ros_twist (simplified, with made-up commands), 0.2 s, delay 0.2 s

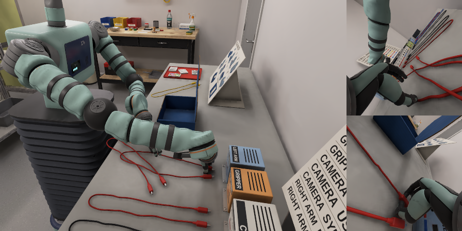R 640 -263 -2, 14 -3 -99, 24 97 1, 2, tips 16 27 90, 16 47 92, 6 37 53. L 443 -230 27, 34 -29 -89, -47 77 -43, 45, tips 13 -10 104, 18 -67 105, 3 -68 106. Base. Camera 584 -822 532, -11 86 -50, 99 13 1

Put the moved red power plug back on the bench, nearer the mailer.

right_twist: {linear: {x: 0.000, y: 0.000, z: 0.000}, angular: {x: 0.00, y: 0.00, z: 0.00}}
right_gripper: {position: 0.000}
right_thumb: {thumb_x: 0.000, thumb_y: 0.000, thumb_z: 0.000}
right_index: {index_x: 0.000, index_y: 0.000, index_z: 0.000}
right_middle: {middle_x: 0.000, middle_y: 0.000, middle_z: 0.000}
left_twist: {linear: {x: -0.002, y: 0.002, z: 0.004}, angular: {x: 0.00, y: 0.00, z: 0.00}}
left_gripper: {position: 0.052}
left_thumb: {thumb_x: 0.000, thumb_y: 0.000, thumb_z: 0.000}
left_index: {index_x: 0.000, index_y: 0.000, index_z: 0.000}
left_middle: {middle_x: 0.000, middle_y: 0.000, middle_z: 0.000}
cmd_vel: {linear: {x: 0.000, y: 0.000}, angular: {z: 0.00}}
